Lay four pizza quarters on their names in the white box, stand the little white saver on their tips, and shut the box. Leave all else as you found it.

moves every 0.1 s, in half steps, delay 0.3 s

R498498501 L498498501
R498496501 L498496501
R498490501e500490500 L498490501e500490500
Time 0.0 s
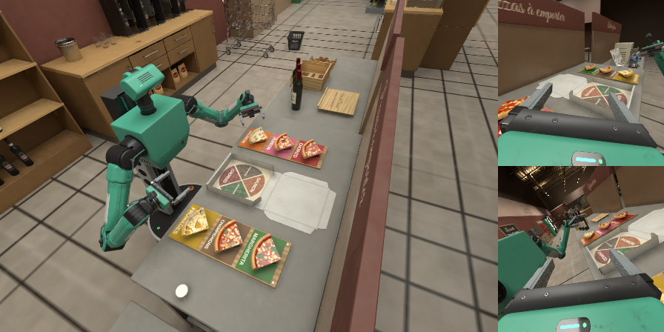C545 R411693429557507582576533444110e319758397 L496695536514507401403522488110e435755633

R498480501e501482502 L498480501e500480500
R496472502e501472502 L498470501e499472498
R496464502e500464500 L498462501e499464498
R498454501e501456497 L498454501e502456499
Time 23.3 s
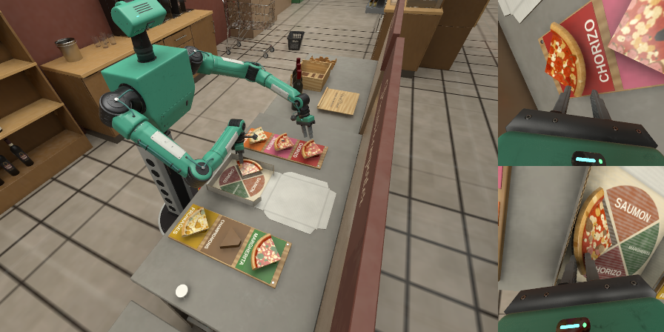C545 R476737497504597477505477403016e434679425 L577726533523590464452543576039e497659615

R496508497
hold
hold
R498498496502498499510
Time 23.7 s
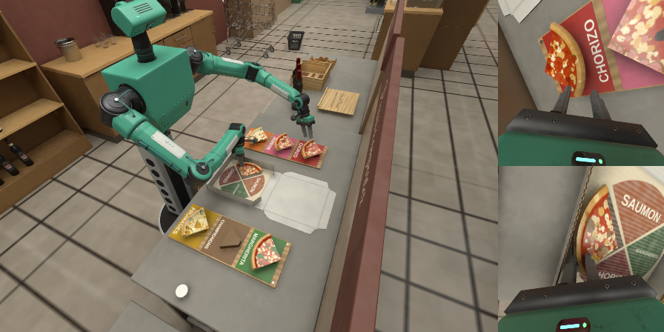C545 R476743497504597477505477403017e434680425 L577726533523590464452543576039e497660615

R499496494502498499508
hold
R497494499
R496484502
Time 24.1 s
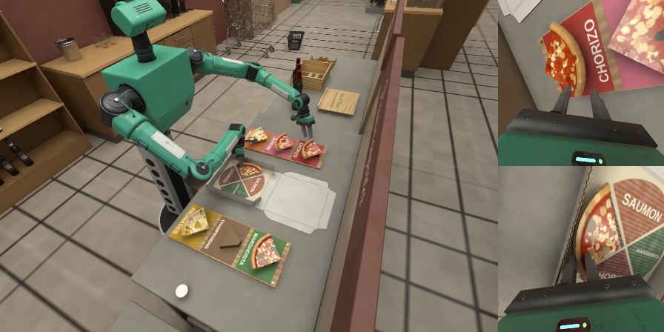C545 R476743496504597477505477403023e434680425 L577726533523590464452543576039e497660615

R496470506
R495448512
R495430512e524466499
R496428484500490500500e520454472
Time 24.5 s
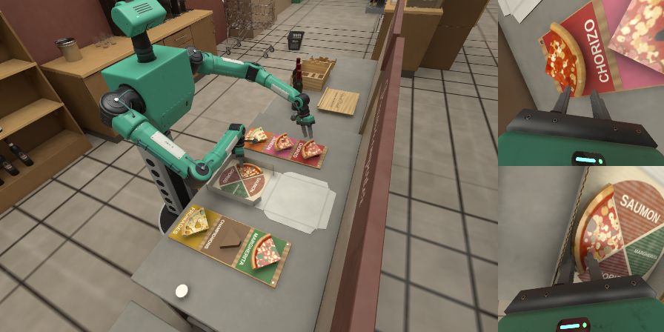C545 R476742496504597478506477403025e434679424 L577726533523590464452543576039e497660615

R499442445499480498503
R500464403501470497500
R503480377501464497500 L497496495
R503488364499460498500 L500502491500498500500
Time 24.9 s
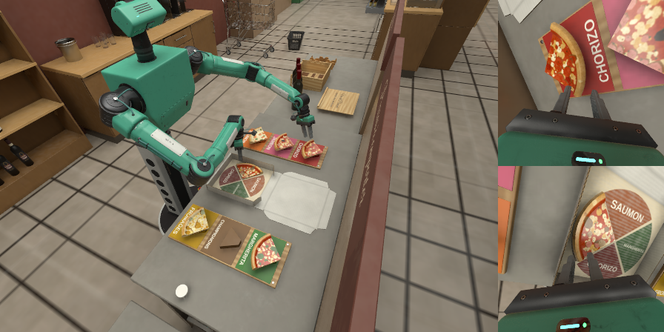C545 R475729496505597478508477403025e437673422 L577726533523590464452543576039e497659615

R504488366499458498500 L503510487503496501496
R505488368501458497500 L504520485503496501500
R505488368500460496503 L506526481
R504488366500460496500 L505526484500498500500
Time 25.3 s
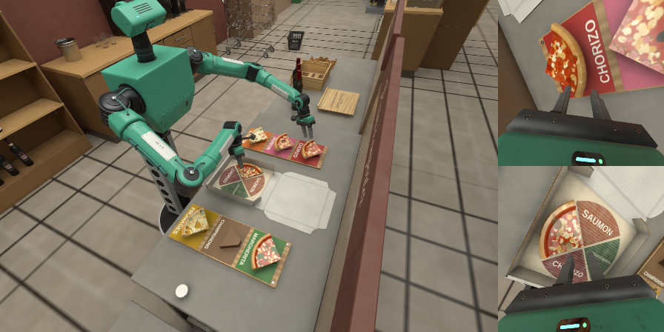C545 R476724473512597480532477408028e429663400 L578726532523590464451543576039e498660614

R504488366500460496500 L502520490500498500497
R502492367498460496500 L500508496
R504494366496460496500 L497500499499500498497
R504496366496464496500e420460457
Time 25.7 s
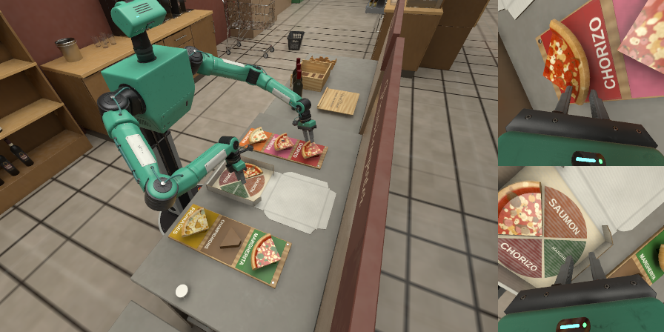C545 R478722444520597486558476422031e412652379 L579732529523591465449541576035e499663609

R504498366495466494504e427462465 L498498501500500500497
R504500366494466492500e433468473
R504500366494464492500 L497498499500500500497
R504500366492464493500
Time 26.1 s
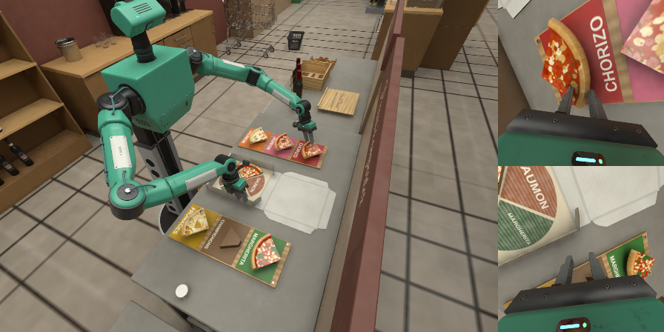C545 R479721415526596491577473442031e393643367 L579733528523591465449542575029e499663608

R503500369492466493503 L498498501502500499497
R505500368494466492500 L498498501
R505502372494464492500 L498498501500500500497
R506506392492466493500
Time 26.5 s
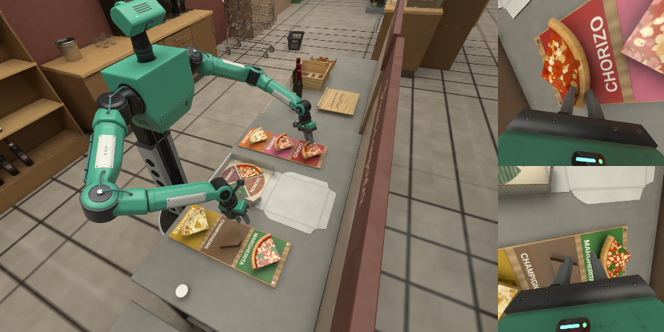C545 R480721387533594494587467464035e379637362 L579733528523591465449542575023e499663608

R509512415492470493500
R511518452493474495500 L498498501500500500497
R511520486493480495500 L498496501
R507512501496488496500 L498490501500500500497
